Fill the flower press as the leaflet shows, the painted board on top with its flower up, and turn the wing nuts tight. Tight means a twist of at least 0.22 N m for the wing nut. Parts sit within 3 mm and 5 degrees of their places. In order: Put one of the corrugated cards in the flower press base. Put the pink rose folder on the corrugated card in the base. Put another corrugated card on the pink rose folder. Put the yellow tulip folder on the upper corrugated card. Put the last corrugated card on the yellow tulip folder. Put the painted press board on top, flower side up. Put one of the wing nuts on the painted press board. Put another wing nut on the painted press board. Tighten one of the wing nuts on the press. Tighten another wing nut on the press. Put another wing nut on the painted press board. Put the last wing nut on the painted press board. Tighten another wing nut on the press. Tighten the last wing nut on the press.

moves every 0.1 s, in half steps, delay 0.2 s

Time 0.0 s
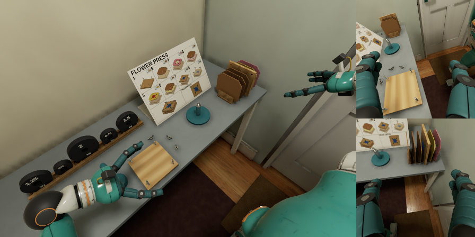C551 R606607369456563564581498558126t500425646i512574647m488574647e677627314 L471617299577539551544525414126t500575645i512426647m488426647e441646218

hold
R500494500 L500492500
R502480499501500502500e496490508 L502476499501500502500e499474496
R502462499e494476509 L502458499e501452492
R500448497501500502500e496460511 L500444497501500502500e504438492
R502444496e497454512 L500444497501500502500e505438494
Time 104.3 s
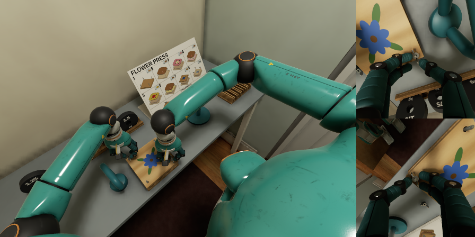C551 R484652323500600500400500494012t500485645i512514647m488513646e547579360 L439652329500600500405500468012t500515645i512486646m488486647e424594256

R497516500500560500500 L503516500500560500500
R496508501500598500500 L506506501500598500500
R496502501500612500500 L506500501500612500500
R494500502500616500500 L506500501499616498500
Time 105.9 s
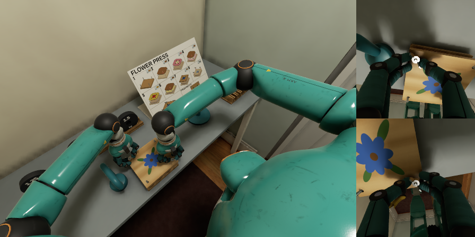C551 R483656326500600500590500545012t500484646i512514647m488514647e549586360 L441656326500600500574500567013t500516646i512485647m488486647e422589254

R501490502500518500500t500502499 L498490501500518500500
R497480500500432500500 L504480502500432500500
R496474498500390500500 L505474504500390500500t500498499i500502499
R495478496500380500500m500501500 L505478504500380500500t500500499i500499500
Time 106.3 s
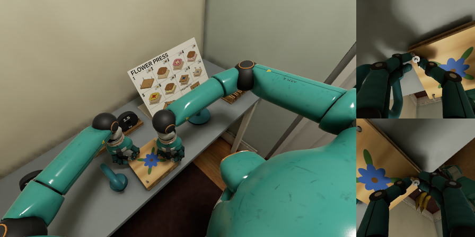C551 R484654326500600500600500508011t500485645i512514647m488513647e550587361 L440655326500600500594500534011t500515646i512487647m488486647e422588254

R495488496500380500500t500499500 L504488505501380502500t500501500
R496496495502380499500t500499501 L502496506501380502500
R498500494502380499500 L502500506500380500500
R498500494500380500500 L501500504502380499500e501502504
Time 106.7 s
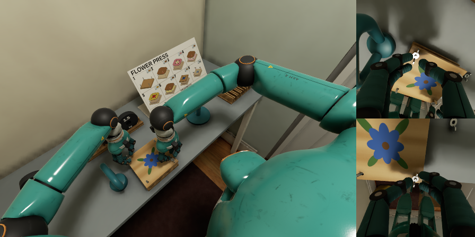C551 R483650325500600500558500582011t500486645i512514647m488514646e548583361 L441651327500600500533500594011t500515645i512487646m488486647e422588255

R500500493499380498500 L499500506500382500500
R501500494499380498500 L496500505500382500500
R504500495500382500500 L496500505501380502500
R504500495500382500500 L495500504501380502500
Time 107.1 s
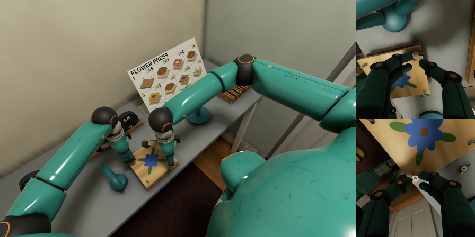C551 R483650324500600500472500596012t500485646i512514647m488514646e547581360 L441651328500600500448500585012t500515645i512487646m488486647e423589256

R505500496500380500500 L494500502500380500500
R505502496500380500500 L493502500500382500500
R506508498500380500500 L494510499500380500500
R506516501499390498500 L496518498500390500500
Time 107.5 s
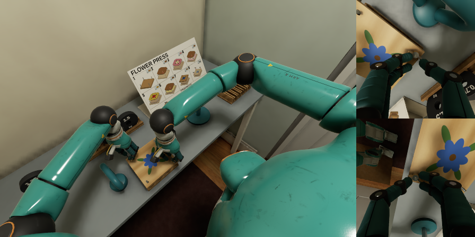C551 R484651323500600500408500539012t500485646i512514647m488514646e547580360 L440651329500600500401500513012t500515645i512487646m488486647e423591256

R503522500 L497522500
R500524500500502500500 L498522501501502502500
R497516500500560500500 L503516500500560500500
R494508499500598500500 L506508501500596500500
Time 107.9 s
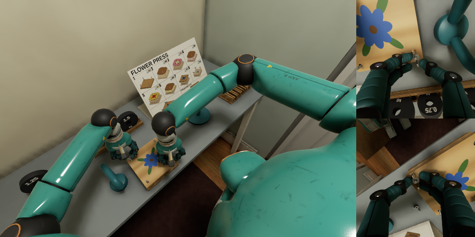C551 R484654323500600500402500482012t500485646i512514647m488514646e547581360 L439655329500600500410500456012t500515645i512487646m488486647e424594256

R494502502501614502500 L506502501500612500500
R495500504501616502500 L506502498500616500500
R495500504500616500500m500499500 L506500498499616498500
R496502505500614500500 L505500496499616498500t500499500
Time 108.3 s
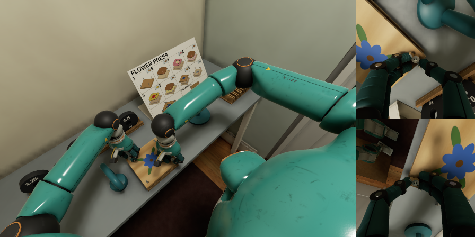C551 R483656323500600500414500551013t500484646i512514647m488515647e547583360 L440656329500600500403500525013t500516645i512485647m488486647e424594256

R496500505500616500500t500501499 L502500496500616500500
R498500507500618500500 L502500496500618500500
R499500506500616500500 L501500494500616500500t500498500
R500500507501616502500m500498500 L501500494500616500500i500502500
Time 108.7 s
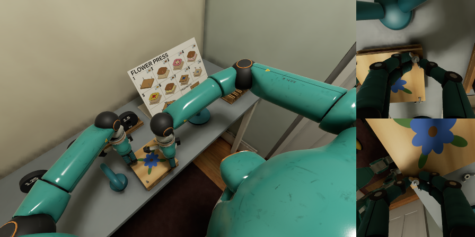C551 R483656324500600500482500598013t500484646i512514647m488515647e547585360 L441656328500600500456500590013t500516646i512485647m488486647e423592256

R502500506501618502500t500502499 L498500494500618500500
R502500506500616500500 L498500494500616500500
R504500505500616500500 L496502495498614501500i500503499
R504500505500616500500 L495502496497616500500
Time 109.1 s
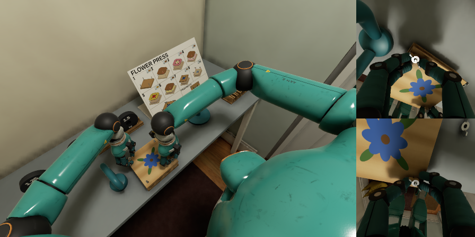C551 R483656325500600500564500577013t500484645i512514647m488514647e548587360 L441656327500600500540500591013t500516646i512485647m488486647e422590255

R505500504500616500500t500502499 L493500498499618498500
R506500501500608500500m500498499 L494500499500608500500
R503500500500568500500t500503500 L497500500500568500500t500498499
R501500502500524500500
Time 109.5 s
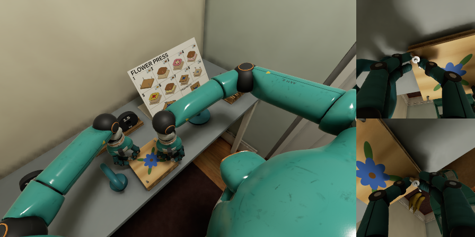C551 R484656326500600500600500503013t500484645i512514647m488514647e550589361 L440656326500600500595500530012t500516646i512486647m488486647e422588254

L500500500500504500500i500502499
hold
R500500500500492500500 L500498500500492500500t500498499
R497490500500456500500m500498499 L501490502500456500500
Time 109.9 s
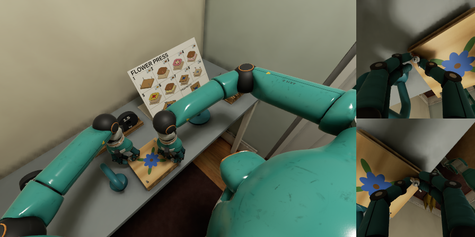C551 R484656326500600500599500483012t500485646i512514647m488514647e550590361 L440656326500600500600500510012t500515646i512486647m488486647e422587254

R496480501500416500500 L504480502500416500500
R494476499500398500500t500501499m500500499 L505476504500398500500i500501500e501488502
R496480495500394500500t500499500m500501500e495486496 L504478502500394500500t500501501i500499501
R496486495500392500500t500498500 L504486505501392502500
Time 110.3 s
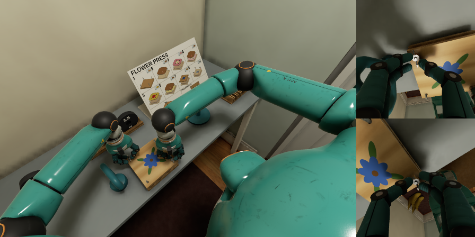C551 R484653326500600500597500524009t500487645i512514647m488513646e550587361 L440653326500600500587500549010t500514645i512487646m488486647e422587254

R496498495499392498500m500501501 L504498505500392500500
R495498496500392500500 L502500506500392500500
R496500495500392500500 L501500504500392500500
R501500494500392500500 L501500504501392502500
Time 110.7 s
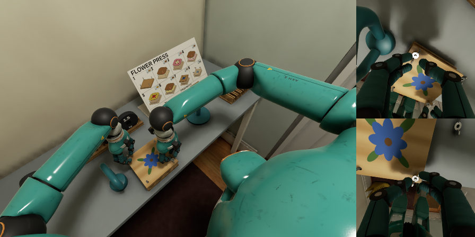C551 R483651325500600500550500586011t500485645i512514647m488514646e548585360 L441651327500600500526500597012t500515646i512486647m488486647e422586255

R501500494500394500500 L499500506501394502500
R502500496500394500500 L496500505500394500500
R502500496500394500500 L495500504500394500500
R504500495500392500500 L495500504500392500500
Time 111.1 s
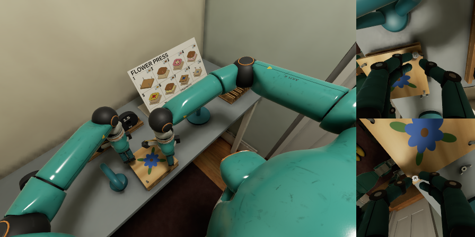C551 R483651324500600500473500596012t500485645i512514647m488514647e548583360 L441651328500600500449500586012t500515646i512486647m488486647e423588256

R505500496500392500500 L497500502501392502500
R505500496500392500500 L496500501501392502500
R504500499500392500500 L496502501500392500500e499502498
R504508499500394500500 L494510499502394499500
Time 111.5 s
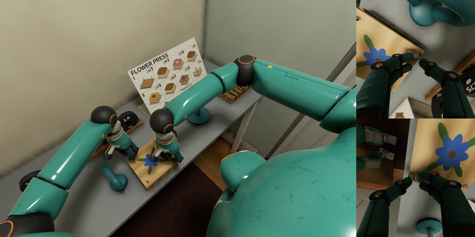C551 R484651323500600500412500547012t500485645i512514647m488514647e547582360 L440651329500600500402500522012t500515646i512486647m488486647e423590256

R504518499500402500500 L494516499501402502500
R503522500 L497522500500450500500
R500522500500504500500 L501522502500504500500
R497516500500560500500 L503516500500560500500
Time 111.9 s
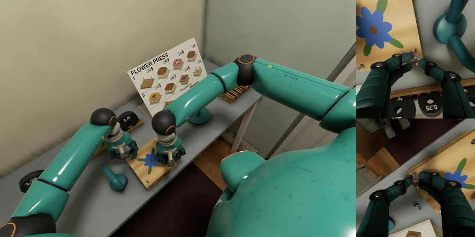C551 R484653323500600500403500478012t500485645i512514647m488514647e548581361 L439653329500600500412500453012t500515646i512486647m488486647e423592256

R494508499500598500500 L504506499500598500500
R494502502500614500500 L504502499500612500500
R495500504500616500500 L506502501500616500500
R495500504500616500500 L506502498500616500500t500500499i500501499
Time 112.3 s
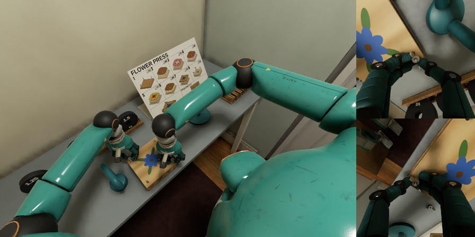C551 R484656323500600500404500527013t500484645i512514647m488514647e547584360 L440656329500600500400500501013t500515646i512486647m488486647e423593256

R495500504500618500500 L505500496499618498500
R496500505500616500500 L505500496499616498500t500499499
R498500507500616500500 L502500496500616500500
R499500506501616502500t500502500 L501500494500616500500
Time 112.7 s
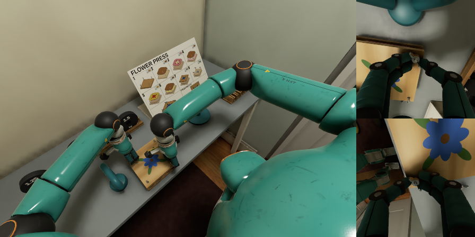C551 R483656324500600500458500591013t500484646i512514647m488515647e547586360 L441656329500600500435500576014t500516646i512485647m488486647e423591256

R499500506501616502500m500499499 L501500494500616500500i500502499
R502500506500616500500e508518501 L498500494500616500500
R502502506500616500500m500498499 L498500494500616500500t500498500
R504502505500616500500 L496500495500616500500
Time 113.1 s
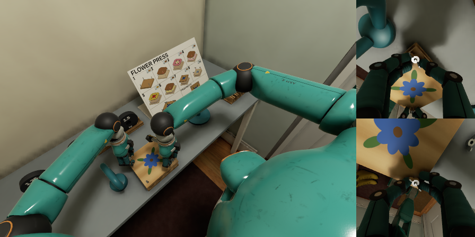C551 R483656325500600500542500591013t500484646i512514647m488515647e548588360 L441656327500600500516500599013t500516645i512485647m488486647e423589255

R504500505500616500500 L495500496500616500500i500502499
R505500504500616500500t500502499 L495500496498616501500t500498499i500503499
R504500502500600500500 L496498498498600501500
R501490502500518500500 L498490501500518500500t500497499
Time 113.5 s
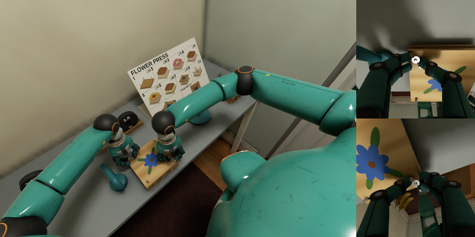C551 R484656326500600500596500527012t500484646i512514647m488514646e550591360 L440656326500600500585500552013t500516646i512485646m488486647e422587254

R497480500500432500500m500498500 L502480503502432499500
R494474499500390500500m500499500 L505474504500390500500
R495478496500382500500t500500499m500501500 L505478504500382500500t500501500i500500501e501490504
R496488495500380500500t500499500 L504486505500380500500i500499501e501494504
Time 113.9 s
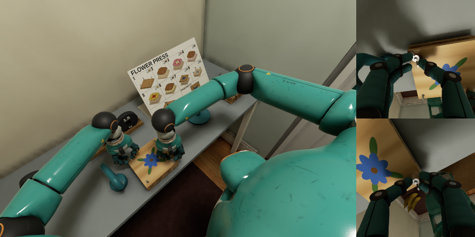C551 R484653326500600500595500532010t500486645i512514647m488513646e550591361 L440653327500600500583500556010t500513645i512487646m488486647e422586254

R496496495500380500500 L501496504500380500500e501502504
R498500494500380500500t500499501 L501502504500380500500i500499500
R498498494500380500500 L500500507501380502500
R500500493500380500500 L499498506501380502500
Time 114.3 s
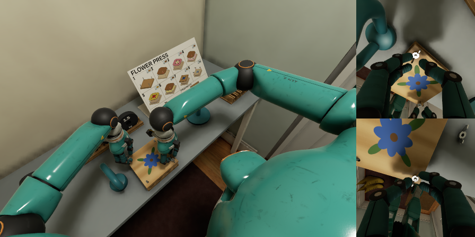C551 R483651325500600500535500594011t500485645i512514647m488514646e549586360 L441651327500600500509500600011t500515645i512487647m488486647e422585255

R502502493500382500500 L496500505500382500500
R504500495500380500500 L496500505500380500500
R503498498500380500500 L495502504500380500500
R505500496500380500500 L494500502501380502500
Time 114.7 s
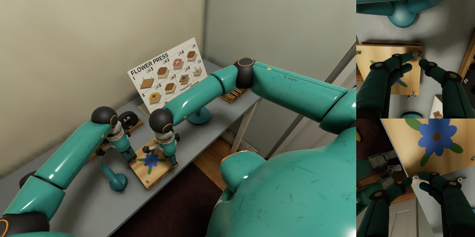C551 R483651324500600500449500586012t500485646i512514647m488514646e548584360 L441651329500600500428500569012t500515645i512486647m488486647e423587256

R505502496500380500500 L493502500501380502500
R506508498500380500500 L494508499500380500500
R506516501500392500500 L496516498502392499500e500510497
R503522500 L499524498
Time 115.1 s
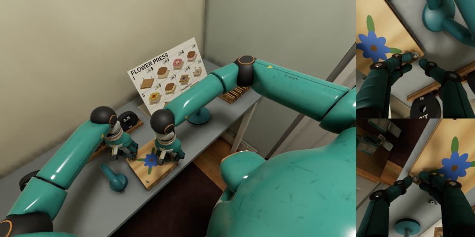C551 R484651323500600500401500514012t500485646i512514647m488514646e548582360 L439651329500600500401500487012t500515645i512486647m488486647e423589256

R500524500500502500500 L500524500500502500500
R497516500500558500500 L504516502500558500500
R496506501500596500500 L504506502500596500500
R494502502500614500500 L506500501500614500500
